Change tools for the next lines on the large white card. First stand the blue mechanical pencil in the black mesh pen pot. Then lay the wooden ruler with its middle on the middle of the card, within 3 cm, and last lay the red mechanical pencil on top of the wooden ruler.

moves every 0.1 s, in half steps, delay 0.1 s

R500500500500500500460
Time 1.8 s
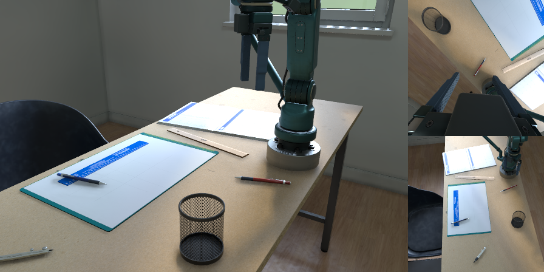C522 R526544435500600500476500597080

R482508496502504504460
R455522492503508508464
R423536489505514514500
R397548486506520521500
R383554485506522525500
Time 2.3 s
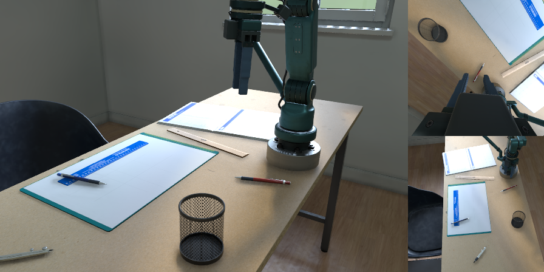C522 R515550433493600503483496599036

R379558487506524525500
R376560491504522526500
R376562493504522526500
R378564497504520526500
R380566499504518526500
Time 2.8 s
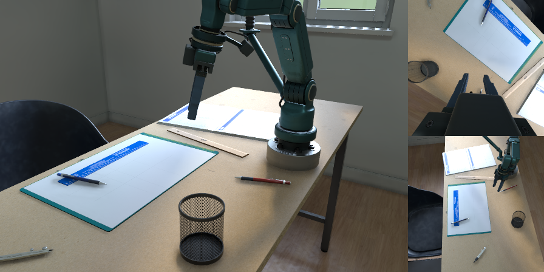C522 R488563431476597509501491600036

R381568503501518528500
R383570505501518530500
R383570509501518530500
R382570511501518530500
R384568515499516532500
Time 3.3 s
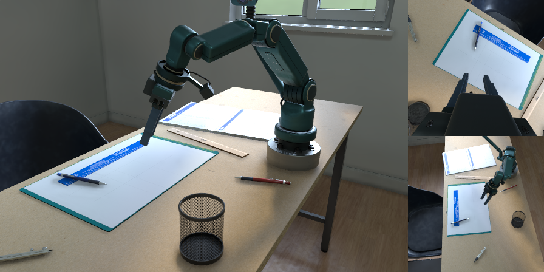C522 R462579433459590516517491598036

R386568518497516532500
R394566518497514532500
R406562517495514530500
R424554515496510524500
R443546513496508518500
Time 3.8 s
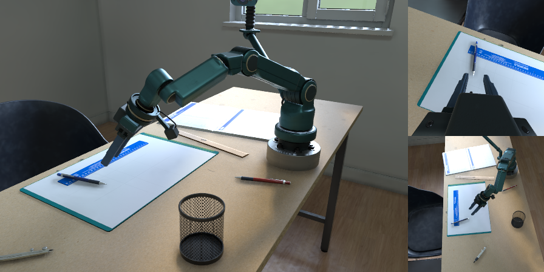C522 R441593437443579520529497596036

R463532509497504512500
R482518504
hold
hold
hold
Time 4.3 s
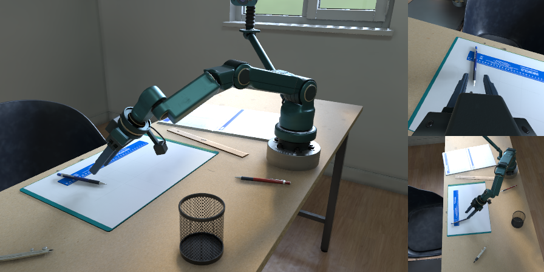C522 R436597438439577520531500595036

R494516499
R490534501
R488546503
R488544501500498500500
R492534501
R494524499
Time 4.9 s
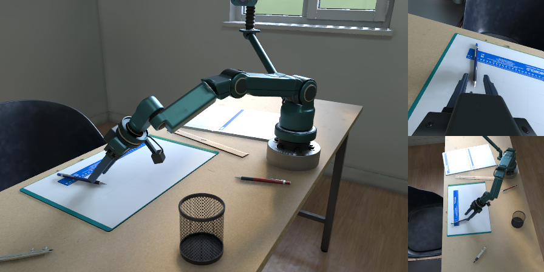C522 R434605439439577520531500595036

hold
hold
hold
R500500500500500500464
hold
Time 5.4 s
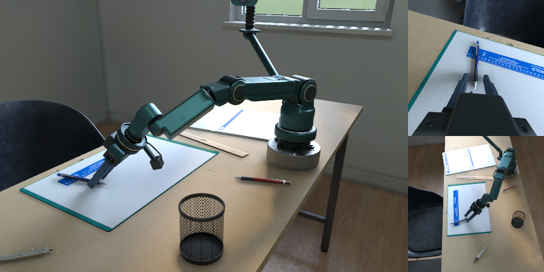C522 R434607439439577519530500595031

hold
hold
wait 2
R500486500
R502472498498502500500
R513452489490508497500
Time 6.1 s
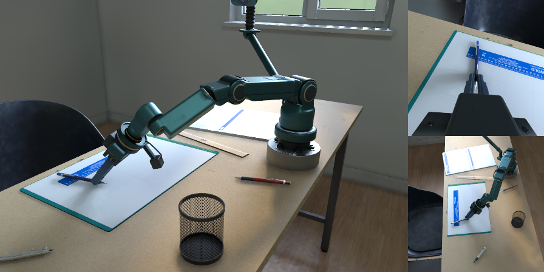C522 R434605439439577519531500595008

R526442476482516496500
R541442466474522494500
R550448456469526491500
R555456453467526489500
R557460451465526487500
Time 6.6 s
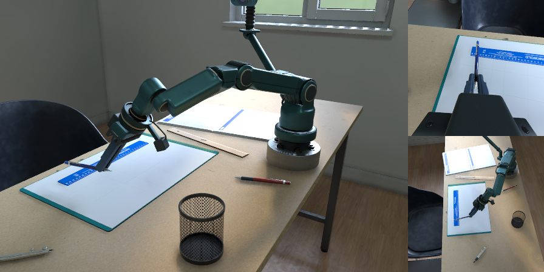C522 R442593431445583513545516588008

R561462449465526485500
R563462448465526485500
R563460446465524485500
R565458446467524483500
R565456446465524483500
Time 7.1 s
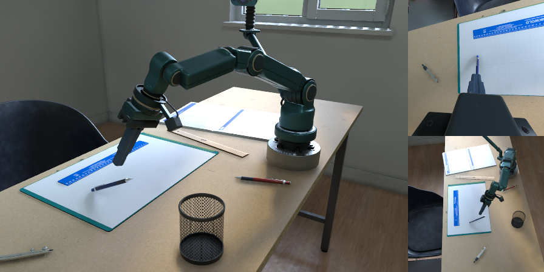C522 R455584420456590500563531571000

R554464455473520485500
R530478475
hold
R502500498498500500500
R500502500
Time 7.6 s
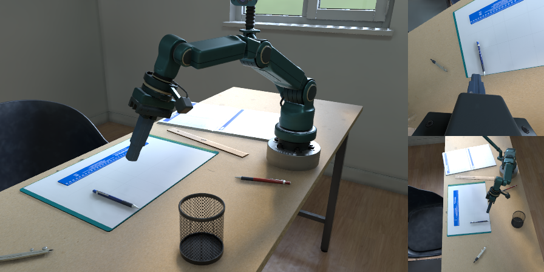C522 R462579414461592493571535561000

hold
hold
R498510500508494503536
R498522502518486506500
R496534504528480507500
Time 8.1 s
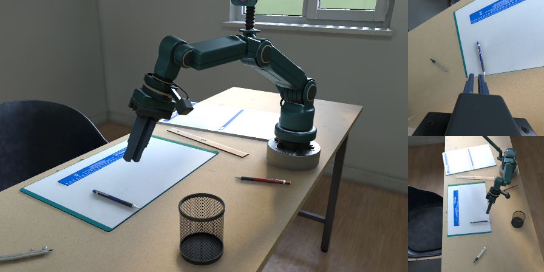C522 R462581414460592495569533565036

R494538503531476509500
R492540503535472509500
R492542503535472509500
R492542503535472509500
R490540503535472509500
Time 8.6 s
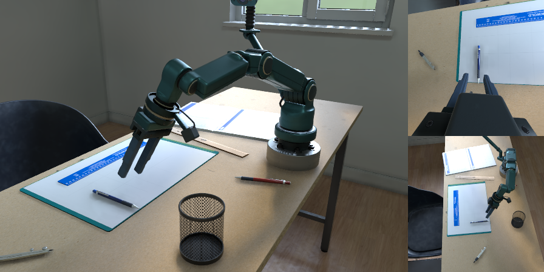C522 R460590415454588510552518583036

R492536503533474509500
R492530501530478507500
R494524501524482506500
R494518499518486504500
R496512500
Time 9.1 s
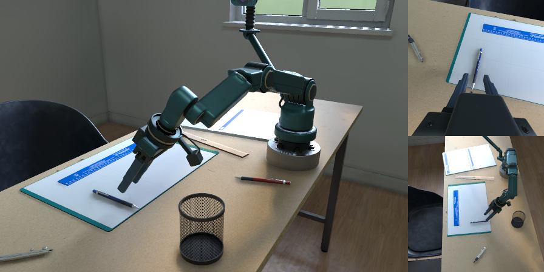C522 R459596415447583520537501593036

hold
hold
hold
hold
R498518502
R494534503
